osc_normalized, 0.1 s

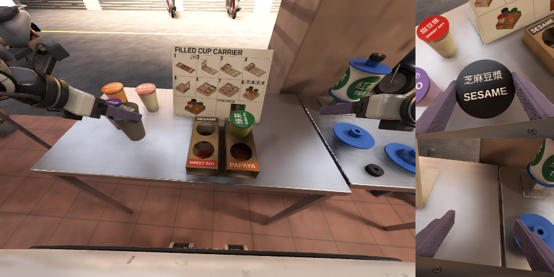R 496 -412 986, 74 -8 -67, -11 -99 0, 101. L 494 278 971, 59 -27 -76, -43 -90 -1, 87. Base. Camera 147 2 1266, 64 2 -77, 3 -100 0

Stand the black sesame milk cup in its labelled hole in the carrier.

[0.000, 0.000, 0.000, 0.000, 0.000, 0.000, -0.58, 0.019, -0.145, 0.022, 0.005, -0.004, -0.034, -0.31, 0.000, 0.000, 0.000]
